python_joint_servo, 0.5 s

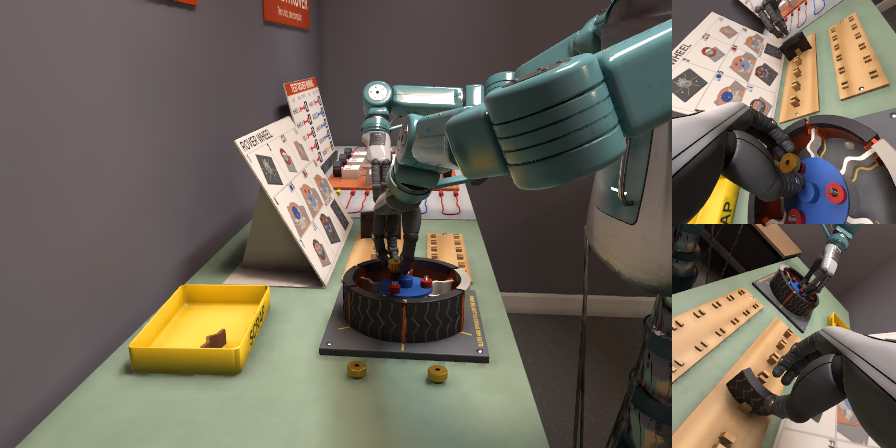R joints 51 46 -34 64 92 -91 -87, 494 -358 93, 0 0 -100, 1 100 0, 24, tips 15 27 125, 24 66 125, 7 66 125. L joints 75 32 -93 105 55 -47 23, 447 25 80, 0 1 -100, -53 85 1, 28, tips 15 -25 124, 23 -68 125, 7 -68 125. Torso joints 341. Base. Camera 421 888 387, 13 -95 -27, -99 -13 -2
right.servo_j([0.883, 0.803, -0.585, 1.111, 1.605, -1.596, -1.510])
right.gripper.move(0.024)
right.move_thumb(0.015, 0.027, 0.125)
right.move_index(0.024, 0.066, 0.125)
right.move_middle(0.007, 0.066, 0.125)
left.servo_j([1.304, 0.559, -1.626, 1.826, 0.967, -0.813, 0.397])
left.gripper.move(0.028)
left.move_thumb(0.015, -0.025, 0.124)
left.move_index(0.023, -0.068, 0.125)
left.move_middle(0.007, -0.068, 0.125)
torso.move(0.341)
base.move(0.000, 0.000, 0.000)

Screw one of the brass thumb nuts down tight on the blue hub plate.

right.servo_j([0.883, 0.804, -0.585, 1.114, 1.605, -1.597, -1.508])
right.move_thumb(0.015, 0.028, 0.125)
right.move_index(0.023, 0.067, 0.125)
left.servo_j([1.087, 0.329, -1.468, 1.896, 0.369, -1.630, 1.511])
left.move_thumb(0.015, -0.026, 0.124)
